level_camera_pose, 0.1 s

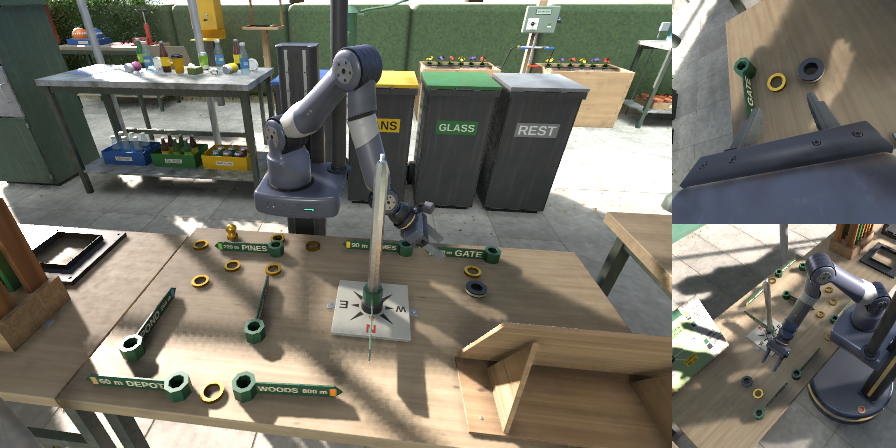R 295 618 850, 76 65 -5, -15 9 -98, 65. Base. Camera 729, 0 54 84, 100 0 0
R574655462576565495485509402065 B500500500

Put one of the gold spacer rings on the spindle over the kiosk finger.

R587659465577564498493505400065
